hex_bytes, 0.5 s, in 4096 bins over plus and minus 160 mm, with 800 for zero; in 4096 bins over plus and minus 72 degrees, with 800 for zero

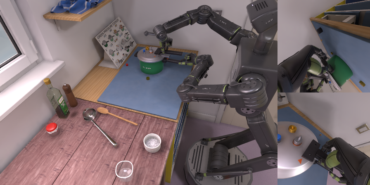R 136 691 1199, 8 100 0, 42 -4 91, 24, tips 15 27 124, 23 66 125, 5 66 125, -10 43 56, -22 42 51. L 247 762 1142, -89 30 34, -42 -27 -87, 23, tips 15 -27 124, 24 -64 125, 7 -67 126, -10 -43 56, -22 -42 51. Base. Camera 877, -5 67 74, 100 7 0

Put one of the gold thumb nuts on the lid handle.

80280285D80C8087FFE767ED7FD801800800800800800800800800800800800800800800800800800800E95800800800800800800800800800800800800800800800800800800
